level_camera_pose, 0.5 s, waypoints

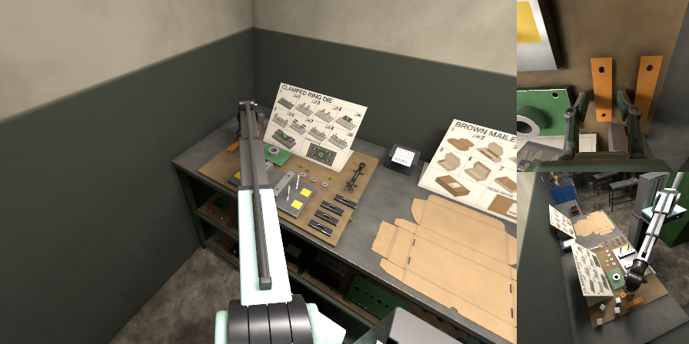R -53 753 957, 0 100 0, -82 0 57, 48. Base. Camera 792, 0 70 72, 100 0 0
R487688489500600500418500557048 B500500500

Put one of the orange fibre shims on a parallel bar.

R487689489500600500418500557019
